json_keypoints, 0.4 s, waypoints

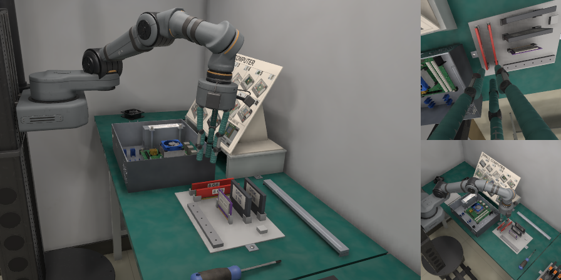R 431 -427 127, -10 1 -100, 50 -86 -5, 26. Base. Camera 101 -1214 491, 37 86 -35, 93 -37 5
{"arm": {"points": [442.5, -428.0, 246.4, 419.0, -407.2, 128.3, 442.2, -447.4, 125.8]}, "base": [0.0, 0.0, 0.000]}

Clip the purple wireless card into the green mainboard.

{"arm": {"points": [447.0, -520.3, 224.7, 433.4, -500.5, 104.8, 456.7, -540.7, 104.6]}, "base": [0.0, -0.6, 0.000]}
